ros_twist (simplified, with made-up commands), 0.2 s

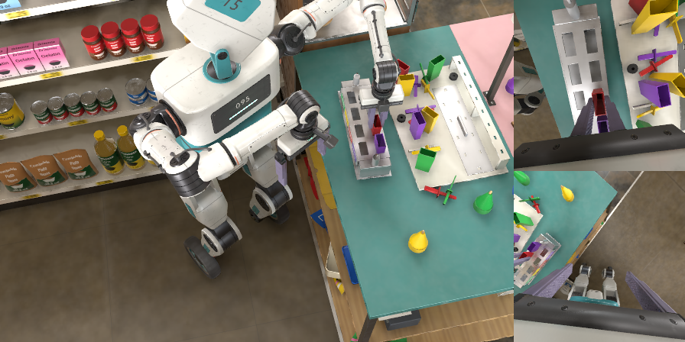R 373 14 367, 0 0 -100, 0 -100 0, 128. L 300 409 99, 0 0 -100, 56 83 1, 25. Base. Camera 964 -540 1728, -42 29 -86, 64 76 -6

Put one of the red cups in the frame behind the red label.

right_twist: {linear: {x: 0.000, y: 0.000, z: 0.000}, angular: {x: 0.00, y: 0.00, z: 0.00}}
right_gripper: {position: 0.128}
left_twist: {linear: {x: 0.001, y: -0.002, z: -0.034}, angular: {x: 0.00, y: 0.00, z: 0.00}}
left_gripper: {position: 0.021}
cmd_vel: {linear: {x: 0.000, y: 0.000}, angular: {z: 0.00}}
